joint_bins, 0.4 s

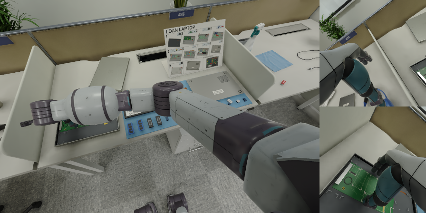R joints 79 -5 -86 82 19 -88 85, 635 326 795, -1 1 -100, 100 0 -1, 81, tips 21 7 153, 30 108 154, 6 108 154. L joints 35 51 18 107 53 -89 2, 642 580 1023, 0 0 -100, -100 0 0, 119, tips 21 13 152, 30 -130 154, 6 -130 154. Torso joints 480. Base. Head -17 58. Camera 182 -19 1428, 51 -15 -85, -29 -96 0

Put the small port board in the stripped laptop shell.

130 138 128 139 130 126 128 174 128 128 128 128 128 128 128 128 128 128 128 129 127 129 128 127 255 128 128 128 128 128 128 128 128 128 128 128 128 128 128 128
